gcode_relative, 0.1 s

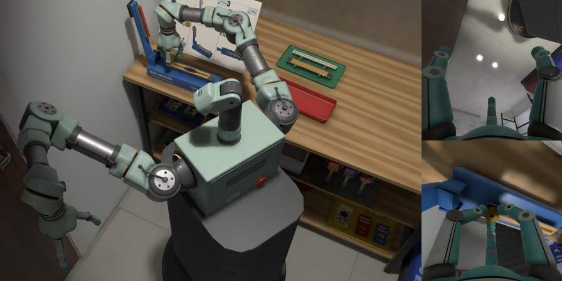R 631 -158 878, 0 0 -100, -92 -38 0, 21, tips 0 -18 146, 16 10 146, -17 8 146. L 47 504 1051, 0 0 -100, 0 -100 0, 142, tips 0 82 147, 71 -41 147, -71 -41 147. Camera -587 496 2187, 49 -34 -80, -57 -82 1

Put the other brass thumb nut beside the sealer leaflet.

T1 G91 G1 X0.0 Y0.0 Z0.0 A-0.1 B0.1 C10.5 S5.8
T1 M100 (middle) 1.1 -0.1 -0.6
